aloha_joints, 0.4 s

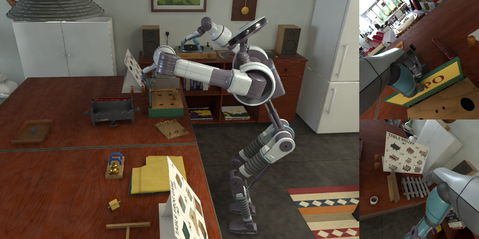R joints 14 77 50 120 69 -99 37, 528 -598 411, 0 1 -100, 91 -40 0, 119, tips 22 -30 142, 30 146 143, 6 147 144. L joints 133 9 -102 92 65 -88 100, 767 -156 272, 2 5 -100, -97 -26 -3, 2, tips 21 -44 153, 33 -67 155, 9 -67 154. Torso joints 416. Base. Camera 220 1829 1069, 14 -87 -47, -99 -17 1
[2.313, 0.152, -1.781, 1.613, 1.134, -1.529, 1.737, 0.02, 0.021, -0.044, 0.153, 0.033, -0.067, 0.155, 0.009, -0.067, 0.154, 0.243, 1.336, 0.874, 2.092, 1.207, -1.722, 0.653, 1.00, 0.022, -0.030, 0.142, 0.030, 0.146, 0.143, 0.006, 0.147, 0.144, 0.416, 0.000, 0.000, 0.000]

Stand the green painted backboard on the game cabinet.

[2.301, 0.149, -1.786, 1.616, 1.115, -1.523, 1.753, 0.00, 0.026, -0.068, 0.144, 0.031, -0.054, 0.149, 0.008, -0.056, 0.148, 0.243, 1.336, 0.874, 2.092, 1.207, -1.722, 0.653, 1.00, 0.022, -0.030, 0.142, 0.030, 0.146, 0.143, 0.006, 0.147, 0.144, 0.416, 0.000, 0.000, 0.000]
